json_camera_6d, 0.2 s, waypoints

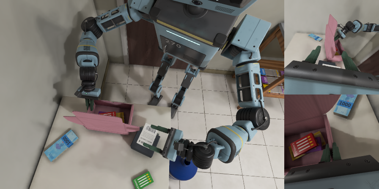R -288 75 910, -10 86 50, -99 -13 4, 9. L 33 169 669, -88 -22 42, 40 -82 41, 69. Base. Camera 921, 2 -44 -90
{"right": {"position": [-0.288, 0.075, 0.910], "rotation": [-0.099, 0.488, -0.867, -0.990, -0.134, 0.037], "gripper": 0.009}, "left": {"position": [0.033, 0.169, 0.669], "rotation": [-0.254, -0.530, -0.809, 0.404, -0.818, 0.409], "gripper": 0.069}, "base": [0.000, 0.000, 0.000]}

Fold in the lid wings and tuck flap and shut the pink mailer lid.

{"right": {"position": [-0.246, 0.057, 0.917], "rotation": [-0.278, 0.444, -0.852, -0.934, -0.331, 0.133], "gripper": 0.006}, "left": {"position": [0.033, 0.169, 0.669], "rotation": [-0.254, -0.530, -0.809, 0.403, -0.818, 0.409], "gripper": 0.069}, "base": [0.000, 0.000, 0.000]}
